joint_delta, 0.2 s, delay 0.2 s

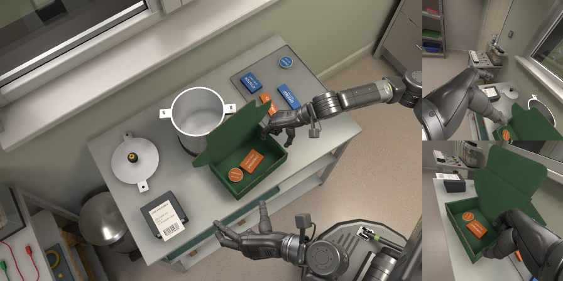R joints 76 44 -64 104 63 -57 45, 568 -94 125, 0 36 -93, 95 30 12, 42, tips 15 8 125, 14 85 126, 6 44 74, -10 40 65, -22 39 59. L joints 134 58 -84 130 63 -98 146, 485 220 412, 74 -38 -56, -48 -88 -3, 96, tips 15 12 123, 24 -105 124, 6 -106 125, -10 -40 67, -21 -39 59. Torso joints 190. Base. Camera 366 349 1294, 30 -26 -92, -81 -58 -10

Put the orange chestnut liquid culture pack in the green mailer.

R510597498456657520163501t500500500i500500500m500500500r500500500l500500500 L500499500499500500500500t500500500i500500500m500500500r500500500l500500500 B500500500
